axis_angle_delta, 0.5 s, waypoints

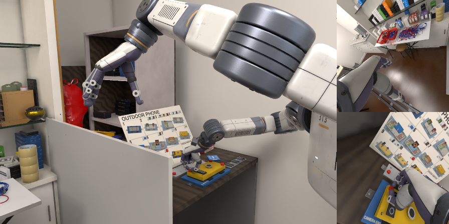R 393 -528 852, 0 0 -100, 72 -69 0, 3, tips 18 33 108, 18 58 109, 6 45 63, -10 41 57, -22 41 51. L 620 -95 1224, 0 0 -100, -100 0 0, 96, tips 15 12 123, 21 -106 124, 4 -106 125, -13 -107 122, -28 -104 102. Base. Camera 498 531 1311, -1 -98 -18, -100 1 -1

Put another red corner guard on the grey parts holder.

right position: 0.1 0.0 1.4; rotation: -0.28 -0.96 0.04 0.4; gripper: 0.0; thumb: 0.0 1.2 -0.7; index: 0.2 -1.1 -0.7; middle: 0.0 0.1 -0.1; ring: -0.1 0.1 -0.1; little: 0.0 0.1 -0.1
left position: -0.2 0.2 0.1; rotation: -0.72 -0.68 0.12 0.1
base: 0.0 0.0 0.0
